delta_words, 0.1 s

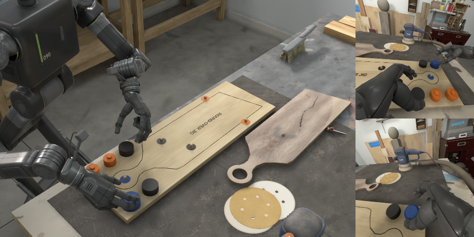R -142 887 749, 56 71 44, 62 0 -79, 72, tips 15 3 125, 24 90 126, 6 90 125, -10 40 66, -22 39 59. L -155 886 984, -36 71 -60, -85 1 52, 66, tips 15 -6 125, 24 -87 125, 6 -88 125, -10 -40 66, -22 -39 60. Base. Camera 977, 0 64 77, 100 0 0

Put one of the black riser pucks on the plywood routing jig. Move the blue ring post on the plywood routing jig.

R right 5 down 22 away 5 tipleft 1 close 8t500504500i500496500m500495500r500500501l500500500 L left 6 down 23 near 5 cw 1 tipleft 1 close 10t500495500i500505500m500505500r500500500l500500500
